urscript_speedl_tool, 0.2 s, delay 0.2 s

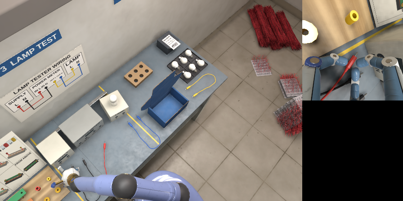R -380 1424 226, -47 82 34, 17 -29 94, 18, tips 0 -20 132, 14 8 131, -8 11 129. Base. Camera 1437, 6 90 44, 100 -7 0

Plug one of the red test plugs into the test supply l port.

speedl(in_tool([0.000, 0.000, 0.000, 0.00, 0.00, 0.00]), a=5)
rq_move(196)
set_thumb([0.000, 0.000, 0.000])
set_index([0.000, 0.000, 0.000])
set_middle([-0.012, 0.002, 0.002])
set_base([0.000, 0.000, 0.00])
